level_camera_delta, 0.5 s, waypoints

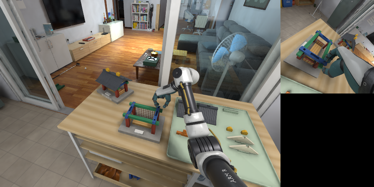R 119 487 541, -1 100 0, -95 -1 31, 23, tips 15 28 125, 23 66 126, 6 65 125, -10 41 62, -22 39 56. Base. Camera 630, 0 60 80, 100 -1 0

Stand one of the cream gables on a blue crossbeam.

R517512527500501499501t500500500i500500500m500499500r500500503l501500503 B500500500
